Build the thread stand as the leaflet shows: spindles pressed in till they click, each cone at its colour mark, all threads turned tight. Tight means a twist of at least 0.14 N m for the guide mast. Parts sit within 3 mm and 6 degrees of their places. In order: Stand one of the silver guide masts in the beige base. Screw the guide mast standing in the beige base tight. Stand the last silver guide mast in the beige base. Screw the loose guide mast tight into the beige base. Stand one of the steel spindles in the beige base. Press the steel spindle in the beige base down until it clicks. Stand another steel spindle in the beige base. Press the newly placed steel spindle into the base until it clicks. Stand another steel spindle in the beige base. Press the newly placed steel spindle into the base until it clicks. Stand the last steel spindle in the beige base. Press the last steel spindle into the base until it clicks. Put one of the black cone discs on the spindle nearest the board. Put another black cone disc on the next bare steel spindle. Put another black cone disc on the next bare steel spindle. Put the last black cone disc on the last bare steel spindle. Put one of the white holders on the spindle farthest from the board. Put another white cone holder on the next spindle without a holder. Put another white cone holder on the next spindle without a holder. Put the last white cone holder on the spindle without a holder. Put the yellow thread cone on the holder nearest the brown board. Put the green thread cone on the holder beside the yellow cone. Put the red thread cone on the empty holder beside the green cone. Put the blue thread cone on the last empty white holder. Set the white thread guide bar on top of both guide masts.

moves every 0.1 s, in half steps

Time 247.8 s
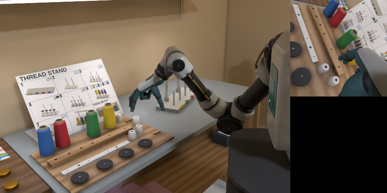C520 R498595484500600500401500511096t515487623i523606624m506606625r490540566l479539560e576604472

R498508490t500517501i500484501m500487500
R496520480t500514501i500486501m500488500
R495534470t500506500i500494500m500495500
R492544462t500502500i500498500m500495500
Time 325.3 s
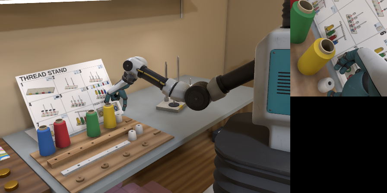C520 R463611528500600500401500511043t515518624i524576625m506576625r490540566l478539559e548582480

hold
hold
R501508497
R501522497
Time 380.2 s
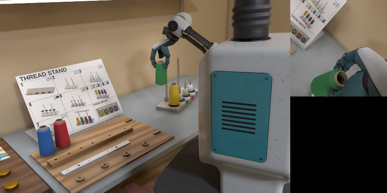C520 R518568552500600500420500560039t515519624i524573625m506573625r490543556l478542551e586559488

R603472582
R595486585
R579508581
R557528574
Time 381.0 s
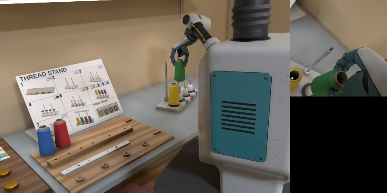C520 R542575579499600499420500560038t515519624i524573625m506573625r490543556l478542551e573553492

R500522500
hold
hold
hold
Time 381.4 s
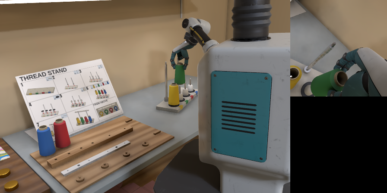C520 R542578580500600500420500560039t515519624i524573625m506573625r490543556l478542551e573554492

hold
R500496494
R500504494
R502516493
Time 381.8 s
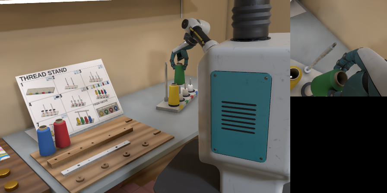C520 R541579580500600500420500560039t515519624i524573625m506573625r490543556l478542551e573554492

R502536493
R502554493
R502564493
R502560493
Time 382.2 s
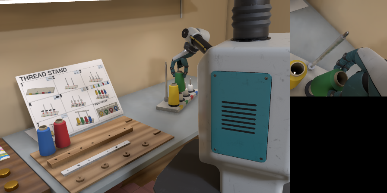C520 R541589580500600500420500560039t515519624i524573625m506573625r490543556l478542551e576558490

R502550493
R502538493
R502526493
R502518495
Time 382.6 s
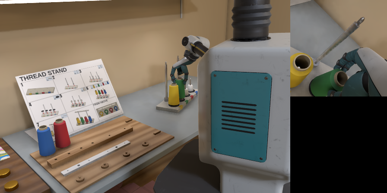C520 R541599579500600500420500560039t515519624i524573625m506573625r490543556l478542551e578562489

R500510496
Rt502517497m500493498
R500498494t501509499i500496500m500496499
Rt499500500i500499500m500499500
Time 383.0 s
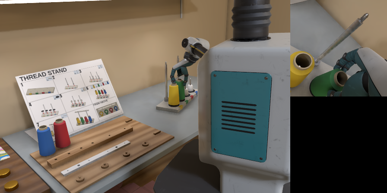C520 R541600580500600500420500560039t515519625i524574626m506573625r490543556l478542551e578562489

Rt500498500i500502500m500502500
Rt500496500i500504500m500504500
Rt500494500i500508500m500509500r500499502l500499501
Ri500506500m500507500r500496504l501498505
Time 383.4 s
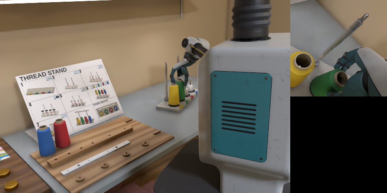C520 R541600580500600500420500560051t515513625i524580626m506580626r490542557l478541551e578562489

Rt500497500r500499505l500499504
Rr500499503l501498504
Rr500501504l500499504
Rl501499504
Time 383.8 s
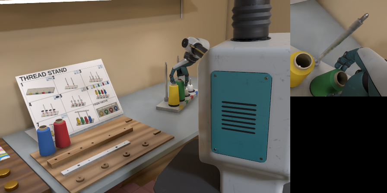C520 R541600580500600500420500560055t515512625i524581625m506582626r490541562l478539557e578562489

Rt500501500r500501503
Rr500500502
hold
Rr500499501
hold
R502496493r500499501
R501494491
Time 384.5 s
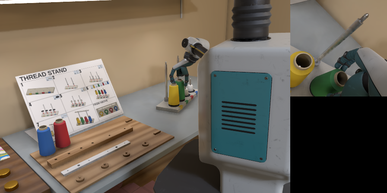C520 R541600579500600500420500560054t515512625i524581625m506582626r490540565l479539559e578562489

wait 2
R502496495
hold
R502492495
R500478496
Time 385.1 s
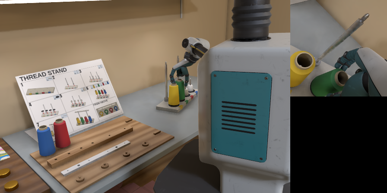C520 R542600579500600500420500560054t515512625i524581625m506582626r490540566l479539559e579562489

R500462496t500497500i500503500m500503500
R500450494
R500444496
R496436501500504500500
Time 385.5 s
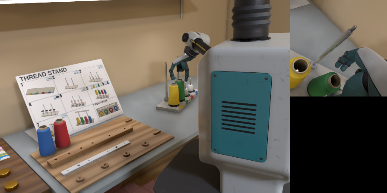C520 R542592579500600500420500560059t515510625i524584625m506584626r490540566l479539559e579560490

R488430507500510500500
R473416513500516500500
R459406516500522500500
R446404506500522500500
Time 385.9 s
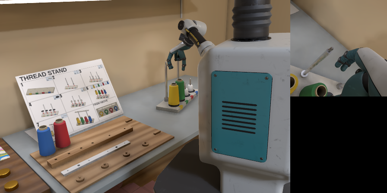C520 R537577583500600500426500567060t515510625i524584625m506585626r490540566l479539559e566552492

R438416490500520500500
R435440470502514499500
R435462454502508499500
R439484442
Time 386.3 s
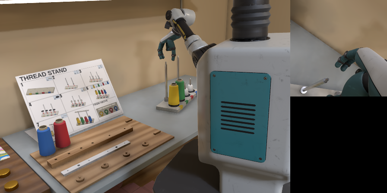C520 R524565579500600500433500574060t515510625i524584625m506585626r490540566l479539559e557551492

R446498439
R461506449498496501500
R475506464
R488502481
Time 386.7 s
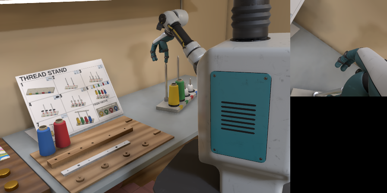C520 R516565570500600500432500574060t515510625i524584625m506585626r490540566l479539559e558559490

hold
hold
hold
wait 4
R501494497 B499498502
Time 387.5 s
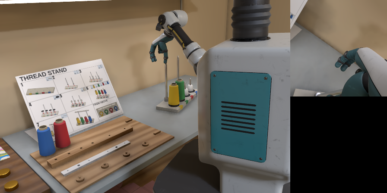C520 R515566569500600500432500574060t515510625i524584625m506585626r490540566l479539559e558560490

B497493510
R504496499 B493485521
B490476533
B487469541
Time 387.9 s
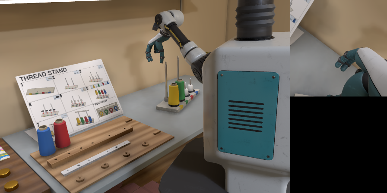C520 R509566570500600500428500570060t515510625i524584625m506585626r490540566l479539559e557560494

B486465547
B485464549
B486465547
B487469542
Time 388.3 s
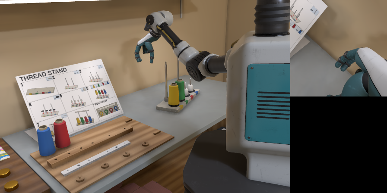C520 R496566574500600499420500560060t515510625i524584625m506585626r490540566l479539559e552560503

B490476533
B493484523
hold
hold
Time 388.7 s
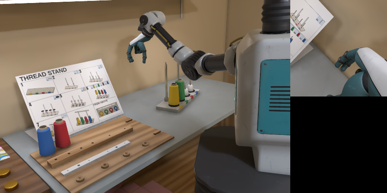C520 R488566574500600499416500554060t515510625i524584625m506585626r490540566l479539559e549560508

hold
hold
R504498500500500500500
hold
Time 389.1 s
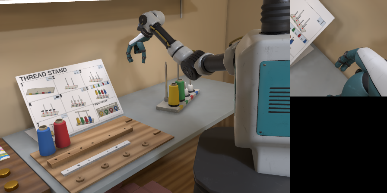C520 R488566573500600500416500554060t515510625i524584625m506585626r490540566l479539559e549560508

hold
hold
hold
R493500481500496500500
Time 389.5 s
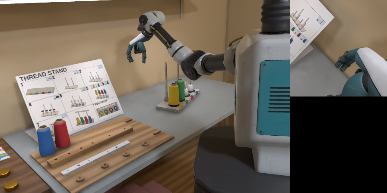C520 R488566574500600500416500554060t515510625i524584625m506585626r490540566l479539559e549560508

R479506463500492500500
R460516436500488500500
R444520417500486500500
R430526396500486500500
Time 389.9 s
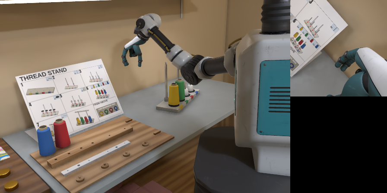C520 R482568566500600500413500549060t515510625i524584625m506585626r490540566l479539559e548565505

R422526389500486500500
R418528384500486500500
R416526383500488500500
R416526384500490500500
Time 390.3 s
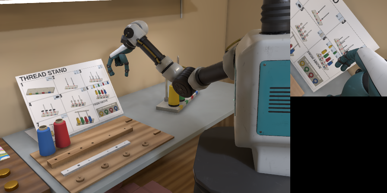C520 R465575542500600500408500540060t515510625i524584625m506585626r490540566l479539559e538575495

R416524383500490500500
R417524386500490500500
R415524385500492500500
R415524387500494500500
